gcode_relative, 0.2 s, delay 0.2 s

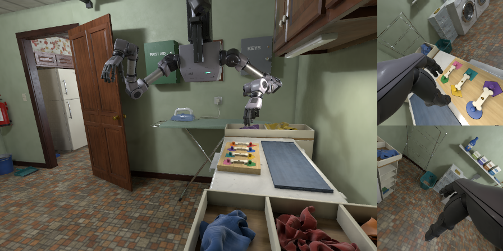R 486 -386 488, 0 0 -100, 100 0 0, 96, tips 15 -12 123, 26 105 124, 5 106 125, -16 106 122, -40 102 103. L 354 328 223, 0 0 -100, -93 36 0, 60, tips 15 -9 124, 24 -84 125, 5 -84 125, -11 -40 66, -27 -38 59. Base. Camera 1447 275 460, -94 -26 -22, -25 97 -5

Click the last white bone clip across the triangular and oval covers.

M2
